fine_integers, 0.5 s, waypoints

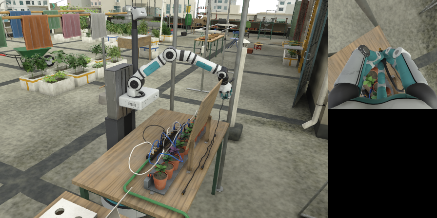R 726 289 301, 14 42 -90, 11 -91 -41, 8, tips 0 -8 139, 10 -3 144, 10 9 142, -11 10 142, -10 -3 144. Base. Camera 1019 -1580 983, -37 84 -40, 91 42 3
72647,28919,30103,-27001,-1114,-2241,787,0,-771,13886,993,-287,14414,1019,906,14243,-1090,950,14207,-1031,-322,14421,0,0,0

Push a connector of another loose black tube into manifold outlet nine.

71166,29653,49499,-25972,-2502,-4874,2539,0,584,12949,-3310,1119,8913,-1990,-2083,9744,2011,-1743,10208,3267,984,9172,3,1,0
